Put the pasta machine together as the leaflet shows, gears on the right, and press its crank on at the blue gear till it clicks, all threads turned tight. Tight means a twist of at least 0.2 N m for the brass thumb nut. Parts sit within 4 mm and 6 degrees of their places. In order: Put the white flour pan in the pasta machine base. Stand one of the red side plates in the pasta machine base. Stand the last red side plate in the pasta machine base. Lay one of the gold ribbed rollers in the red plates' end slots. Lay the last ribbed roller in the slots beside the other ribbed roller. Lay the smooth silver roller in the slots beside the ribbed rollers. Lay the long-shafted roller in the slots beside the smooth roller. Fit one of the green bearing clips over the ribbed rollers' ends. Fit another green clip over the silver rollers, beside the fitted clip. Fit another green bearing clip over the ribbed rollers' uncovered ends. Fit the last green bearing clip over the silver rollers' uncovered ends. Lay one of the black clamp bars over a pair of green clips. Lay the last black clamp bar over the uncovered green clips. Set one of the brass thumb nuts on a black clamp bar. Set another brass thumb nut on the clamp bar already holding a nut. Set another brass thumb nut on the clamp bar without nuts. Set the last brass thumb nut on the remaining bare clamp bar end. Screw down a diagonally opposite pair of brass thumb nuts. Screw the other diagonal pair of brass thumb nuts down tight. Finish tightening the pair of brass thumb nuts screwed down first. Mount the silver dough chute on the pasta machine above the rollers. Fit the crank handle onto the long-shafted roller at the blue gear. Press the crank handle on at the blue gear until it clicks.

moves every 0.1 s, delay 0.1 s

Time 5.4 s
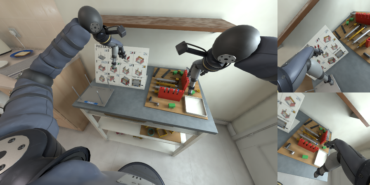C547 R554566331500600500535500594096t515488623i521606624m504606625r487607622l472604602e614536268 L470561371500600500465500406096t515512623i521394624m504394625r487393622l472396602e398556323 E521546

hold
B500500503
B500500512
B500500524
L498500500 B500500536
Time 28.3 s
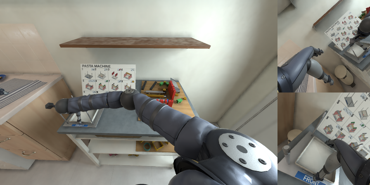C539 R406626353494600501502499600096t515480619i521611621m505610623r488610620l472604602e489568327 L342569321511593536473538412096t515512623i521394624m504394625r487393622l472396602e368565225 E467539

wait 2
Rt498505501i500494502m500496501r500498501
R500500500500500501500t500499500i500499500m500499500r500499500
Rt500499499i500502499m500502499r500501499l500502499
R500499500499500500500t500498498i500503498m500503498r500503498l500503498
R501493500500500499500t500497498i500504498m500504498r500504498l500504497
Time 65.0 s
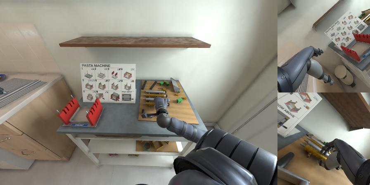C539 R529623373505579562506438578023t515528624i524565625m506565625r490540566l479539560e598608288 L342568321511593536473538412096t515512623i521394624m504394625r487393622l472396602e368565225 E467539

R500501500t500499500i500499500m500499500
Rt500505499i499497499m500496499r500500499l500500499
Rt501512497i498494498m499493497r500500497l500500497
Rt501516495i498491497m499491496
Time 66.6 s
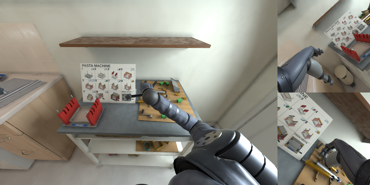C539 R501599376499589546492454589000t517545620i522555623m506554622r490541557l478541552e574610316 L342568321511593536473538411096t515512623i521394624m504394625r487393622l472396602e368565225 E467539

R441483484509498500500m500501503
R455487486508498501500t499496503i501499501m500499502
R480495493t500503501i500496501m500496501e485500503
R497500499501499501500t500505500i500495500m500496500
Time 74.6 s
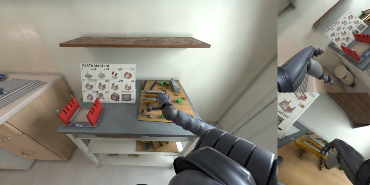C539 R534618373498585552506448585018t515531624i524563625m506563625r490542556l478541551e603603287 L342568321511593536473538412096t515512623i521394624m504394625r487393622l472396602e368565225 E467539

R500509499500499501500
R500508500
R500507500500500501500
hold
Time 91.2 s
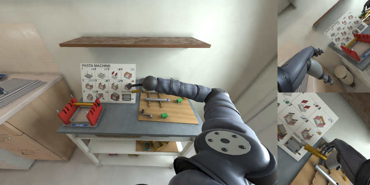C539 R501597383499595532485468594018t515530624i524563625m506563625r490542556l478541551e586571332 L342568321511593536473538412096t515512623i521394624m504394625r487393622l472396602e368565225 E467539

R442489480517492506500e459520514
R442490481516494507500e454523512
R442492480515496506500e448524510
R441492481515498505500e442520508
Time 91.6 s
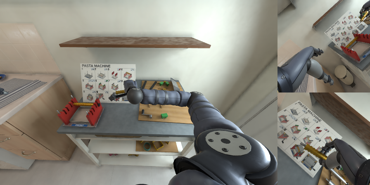C539 R472592374486582556480442579018t515530624i524563625m506563625r490543555l478542550e563583339 L342568321511593536473538412096t515512623i521394624m504394625r487393622l472396602e368565225 E467539

R440492481513499505500e438516505
R440493481512501504500e436512501
R441493480510504503500e430508495
R441495480509505502500e428505489
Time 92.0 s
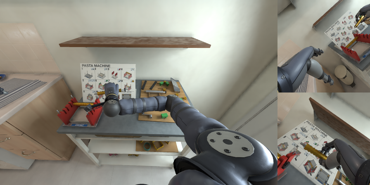C539 R449589367482571569484429569018t515530624i524563625m506563625r490543555l478542550e542587340 L342568321511593536473538411096t515512623i521394624m504394625r487393622l472396602e368565225 E467539

R441498480508507501500e429502483
R444502481507508500500e431499477
R449509483506509500500e438500471
R455517486506510500500e445501467
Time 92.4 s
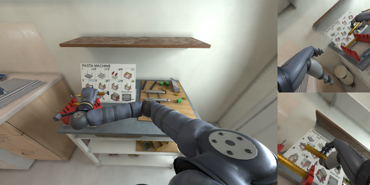C539 R424589360490562578492422562018t515530624i524563625m506563625r490543555l478542550e511588333 L342568321511593536473538412096t515512623i521394624m504394625r487393622l472396602e369565225 E467539

R462523489505509500500e452496468
R469524492504508500500e459494469
R479519495503507500500
R487514497502504501500
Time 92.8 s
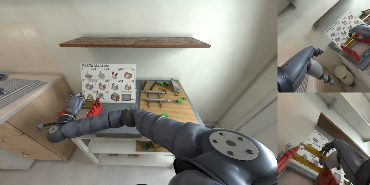C539 R409598356502556583500417556018t515530624i524563625m506563625r490543555l478542550e489587319 L342568321511593536473538412096t515512623i521394624m504394625r487393622l472396602e369565225 E467539

R494508499501502501500
hold
hold
hold
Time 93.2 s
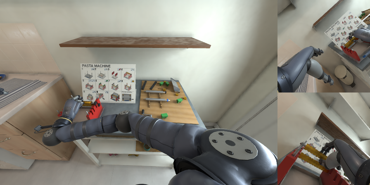C539 R406601355504555584503416554018t515530624i524563625m506563625r490543555l478542550e483588313 L342568321511593536473538412096t515512623i521394624m504394625r487393622l472396602e368565225 E467539

R501500500
hold
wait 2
R501505501500500499500
R501512502
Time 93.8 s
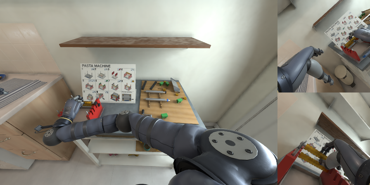C539 R406601355504555584502416555018t515530624i524563625m506563625r490543555l478542550e484588313 L342568321511593536473538412096t515512623i521394624m504394625r487393622l472396602e368565225 E467539

R501519501
R500522500
R500518499
R500511499
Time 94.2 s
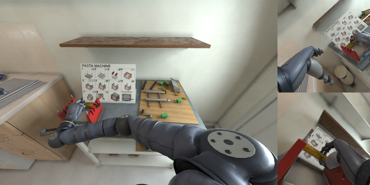C539 R406610356504555584502416555018t515530624i524563625m506563625r490543555l478542550e484591311 L342568321511593536473538412096t515512623i521394624m504394625r487393622l472396602e368565225 E467539

R500504500
hold
Rt501517495
hold
hold
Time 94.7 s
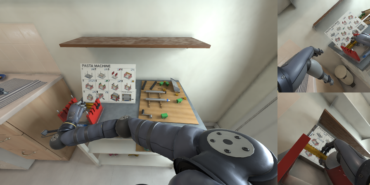C539 R406612356504555584502416555018t515530624i524563625m506563625r490543555l478542550e483592309 L342568321511593536473538412096t515512623i521394624m504394625r487393622l472396602e368565225 E467539

R501500500500499500500t500509498i499496499m500496499
Rt501500500i500499500m500499500
Rt500499500i500501500m500501500
R500500500t500498500i500503500m500503500
Rt500497500i500504500m500504500
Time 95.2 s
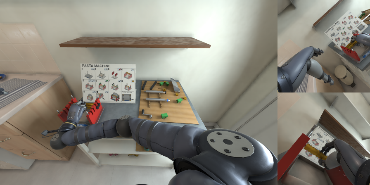C539 R406612356503555584501416555021t516528624i524564625m507564625r490543555l478542550e484592310 L342568321511593536473538412096t515512623i521394624m504394625r487393622l472396602e368565225 E467539

Rt500496500i500505500m500505500r500499502l500499501
R500499500r500496504l501498505
Rr500499505l500499504
Ri500501500m500501500r500499503l500500504
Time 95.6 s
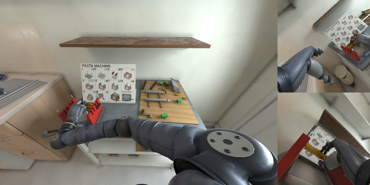C539 R406612356504555584501416555030t515524624i524569625m507569625r490542558l478541552e484592310 L342568321511593536473538412096t515512623i521394624m504394625r487393622l472396602e368565225 E467539

Rr500501504l501499504
R500499499500501500500
R500496494r500500503l501499503
R500493489r500500502
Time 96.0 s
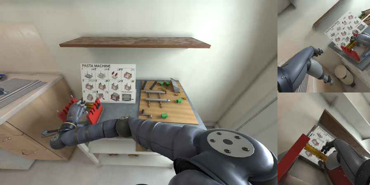C539 R406611356504555584502416555031t515524624i524570625m507570625r490541563l479539558e483592309 L342568321511593536473538412096t515512623i521394624m504394625r487393622l472396602e368565225 E467539

R500489488498499500500l500500501
R500486492495499500500r500499501
R502480501490498500500r500499501e505489516
R505474509485497500500e510481526
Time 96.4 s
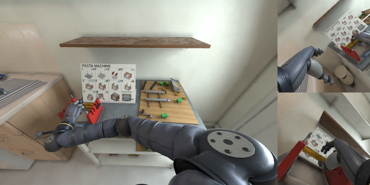C539 R406607351503558582501418558031t515524624i524570625m507570625r490541565l479539559e484591311 L342568321511593536473538412096t515512623i521394624m504394625r487393622l472396602e368565225 E467539

R512472515482495501500e518476535
R521474519481494502500e527476539
R534479522480493503500e541485540
R545483523480493504500e553496537
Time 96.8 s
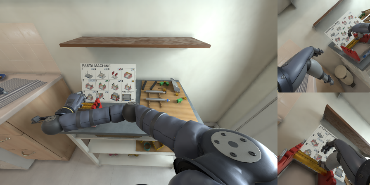C539 R411597356497576565498435576032t515524624i524570625m507570625r490540566l479539559e492582325 L342568321512593536473538412096t515512623i521394624m504394625r487393622l472396602e369565225 E467539

R555488524483494505500e561503532
R560492523485495505500e566506526
R562497522487497504500e566507518
R562499521488498503500e565505512
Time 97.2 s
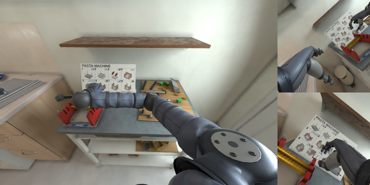C539 R433592365486590542493457590032t515524624i524570625m507570625r490540566l479539559e518582339 L342568321512593536473538412096t515512623i521394624m504394625r487393622l472396602e368565225 E467539

R562502520490500502500e564503506
R562503520492501501500e563501501
R561505520493502501500e562499496
R561507520495502501500e562496492
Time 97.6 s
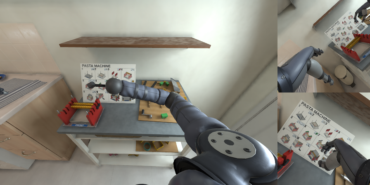C539 R460592374482594528494471595032t515524624i524570625m507570625r490540566l479539559e546584342 L342568321512593536473538412096t515512623i521394624m504394625r487393622l472396602e368565225 E467539

R560509520497503500500e560496487
R560511521498503499500e557495482
R559514522500503499500
R557516523502504498500
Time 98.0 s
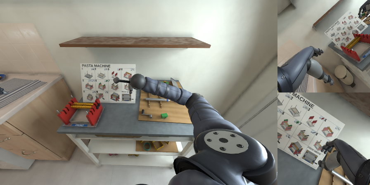C539 R486596383482596523497476597032t515524624i524570625m507570625r490540566l479539559e572582336 L342568321511593536473538412096t515512623i521394624m504394625r487393622l472396602e368565225 E467539

R555518525504505497500
R553520527505505496500
R550524528507505494500
R545525529508506493500
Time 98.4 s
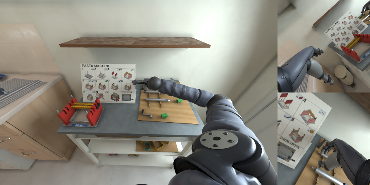C539 R511604394488595529502471596032t515524624i524570625m507570625r490540566l479539559e592575327 L342568321511593536473538412096t515512623i521394624m504394625r487393622l472396602e368565225 E467539

R538523527507506494500
R530519523506505494500
R521514516505503495500
R513510510504502497500e500500500
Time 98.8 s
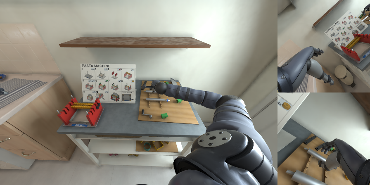C539 R528614406500592539507461592032t515524624i524570625m507570625r490540566l479539559e597573323 L342568321511593536473538412096t515512623i521394624m504394625r487393622l472396602e368565225 E467539

R507505505e500498501
R502501502501501499500
hold
hold
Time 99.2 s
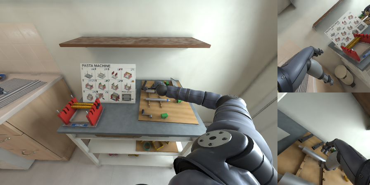C539 R532616409503591542507458590032t515524624i524570625m507570625r490540566l479539559e597573323 L342568321511593536473538412096t515512623i521394624m504394625r487393622l472396602e368565225 E467539

hold
hold
R499506502
R499513505t500504500i500496500m500496500
R500516507t500505500
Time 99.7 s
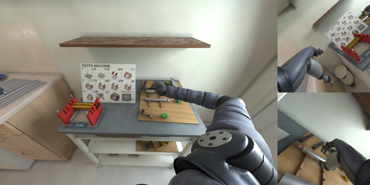C539 R532617409504591542507457590032t515524624i524570625m507570625r490540566l479539559e597574323 L342568321511593536473538412096t515512623i521394624m504394625r487393622l472396602e368565225 E467539

R501514507t500505500i500495500m500496500
R501509503t500504500i500495500m500495500
R500503500t500499500i500495500
Rt499500500i500499500m499500500
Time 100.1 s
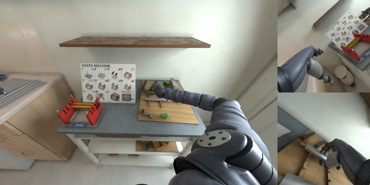C539 R532623411504591542507458590021t516529625i524565625m507565625r490540566l479539559e595577323 L342568321511593536473538412096t515512623i521394624m504394625r487393622l472396602e368565225 E467539

Rt500507498i499497499m499498499r500500499l500500499
Rt501514496i499494498m500494497r500500497l500500497
Rt502517495i499492497m500492497l501500497
R500499500i499492497r500500497
R500493500i498491497m499492497r500500497l501501498
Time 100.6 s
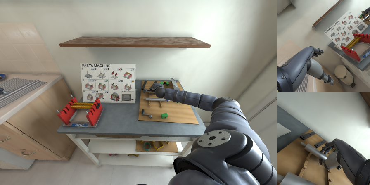C539 R532623411504591542507458590018t515531624i524564625m506564625r490540563l479539557e595577323 L342568321511593536473538412096t515512623i521394624m504394625r487393622l472396602e368565225 E467539

R500485499l500500498
R499477496r500500497l500500498
R495471491501499500500t501516495l500500498
R488467480503499499500r500501497l500501498
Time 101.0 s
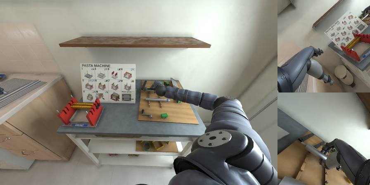C539 R532618411504591542507458590018t515531624i523564625m506563625r490540560l479539554e596575323 L342568321511593536473538412096t515512623i521394624m504394625r487393622l472396602e368565225 E467539

R481465470506499498500
R472467461507497499500
R464468457508496499500r499501499l500501499
R457472459509495500500e481515511
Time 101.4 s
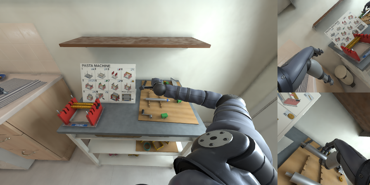C539 R524604399504587549504451587018t515531624i523564625m506563625r491541557l479540552e597573323 L342568321511593536473538412096t515512623i521394624m504394625r487393622l472396602e368565225 E467539

R451476463509493501500e472522514
R446481468509492502500t501516495r500501499l500501499e463528516
R442486472508493502500e454529518
R440488476508494502500
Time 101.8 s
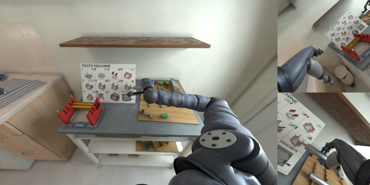C539 R503593383498580560497440580018t515531624i523564625m506563625r490542556l478542551e585582329 L342568321511593536473538412096t515512623i521394624m504394625r487393622l472396602e368565225 E467539

R438490478507494502500
R437493481506495502500
R437494483505496502500e437516507
R437495483504497502500e436509504
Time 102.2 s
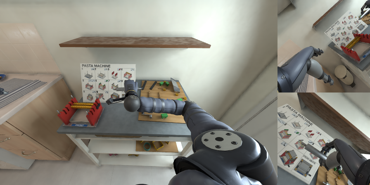C539 R473588373489572569492431572018t515531624i523563625m506563625r490542556l478542551e553595335 L342568321511593536473538412096t515512623i521394624m504394625r487393622l472396602e368565225 E467539

R437496483504498501500e436505500
R436497483e435502496
R436498483e435499491
R438502481500501500500e436498485
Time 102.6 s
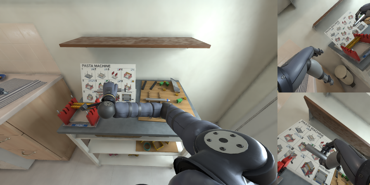C539 R448587367487569571491428569018t515531624i523563625m506563625r490542556l478542551e532596335 L342568321511593536473538412096t515512623i521394624m504394625r487393622l472396602e368565225 E467539

R440506478500503500500e437496478
R444514475498506499500t500516495i500492498r500501500e438496471
R449520473497508499500e441491468
R458524474496509499500e450483473
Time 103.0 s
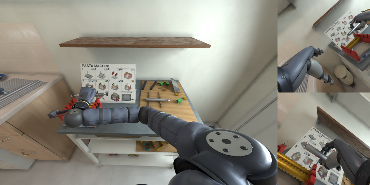C539 R422590358492570571494428570018t515531624i523563625m506563625r490543556l478542551e503595325 L342568321511593536473538412096t515512623i521394624m504394625r487393622l472396602e368565225 E467539

R468521477496508499500e458477478
R479516483497506499500e470481483
R487510489498504500500e480487487
R494505495498502500500e490493494
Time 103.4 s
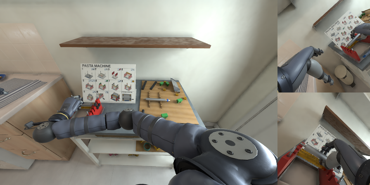C539 R407600348503573568502432573018t514530624i524563625m506563625r490543556l478542551e483586314 L342568321511593536473538412096t515512623i521394624m504394625r487393622l472396602e369565225 E467539

hold
hold
hold
hold
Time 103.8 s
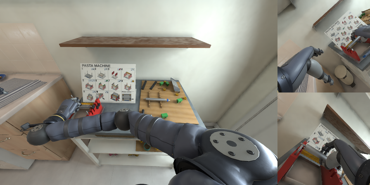C539 R406601347503574567503433574018t514530624i524563625m506563625r490543556l478542551e482585313 L342568321511593536473538412096t515512623i521394624m504394625r487393622l472396602e368565225 E467539

hold
R500501500500501501500
R500504501500502501500e498497499
R500510500e498497499
R501515500e499501499
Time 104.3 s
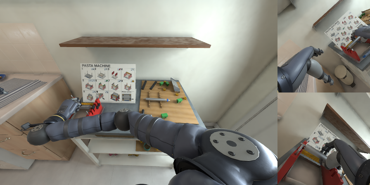C539 R406602348503574567505433574018t514530624i524563625m506563625r490543556l478542551e482585313 L342568321511593536473538412096t515512623i521394624m504394625r487393622l472396602e368565225 E467539

R501518500500501500500e500505496
R501517500
R500512499
R500508499
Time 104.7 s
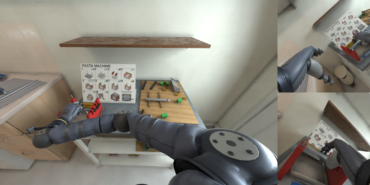C539 R406609348504574567506433574018t514530624i524563625m506563625r490543556l478542551e482586312 L342568321511593536473538412096t515512623i521394624m504394625r487393622l472396602e368565225 E467539

R500503500
hold
R501500500
hold
hold
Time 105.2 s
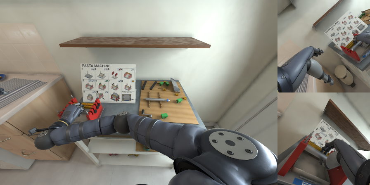C539 R406611348504574567506433574018t514531624i524563625m506564625r490543556l478542551e482587311 L342568321511593536473538412096t515512623i521394624m504394625r487393622l472396602e368565225 E467539

R501500500500499501500t501508498i499496499m500496499
Rt500499500i500499500m500499500
R500499500t500498500i500501500m500501500
R500499500500501499500t500498500i500503500m500503500
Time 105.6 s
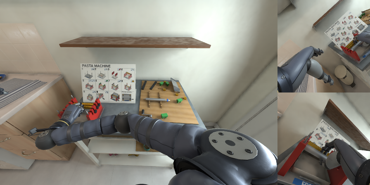C539 R406611348503574567506433574020t514529624i524564625m506564625r490543556l478542551e482588312 L342568321511593536473538412096t515512623i521394624m504394625r487393622l472396602e368565225 E467539

Rt500497500i500504500m500504500
Rt500496500i500505500m500505500r500499502l500499501
Rr500500504l501498505
Rr500499504l500499503
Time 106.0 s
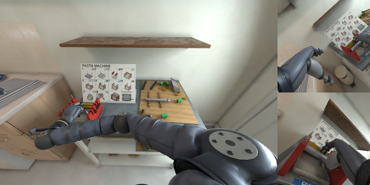C539 R406611348504574567506433574029t514525624i524569625m506569625r490542557l478541552e482587311 L342568321511593536473538412096t515512623i521394624m504394625r487393622l472396602e368565225 E467539

Rt501499500r500497504l501499505
Rr500498504
R500499499r500499505l501499504
R500494495
